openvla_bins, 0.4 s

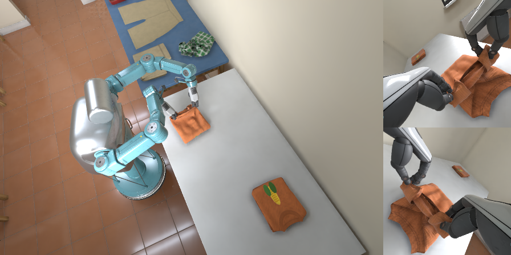R -117 -75 1434, 16 36 92, 69 63 -37, 0, tips 17 43 122, 21 57 126, 6 55 125. L 11 -151 1455, 0 44 90, -37 -83 41, 0, tips 16 -46 121, 22 -57 126, 5 -54 124. Base. Camera 2118, -12 -45 -88

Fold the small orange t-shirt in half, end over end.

124 134 152 128 128 128 0 128 128 128 128 128 128 128 128 128 124 134 152 128 128 128 0 128 128 128 128 128 128 128 128 128 128 128 128
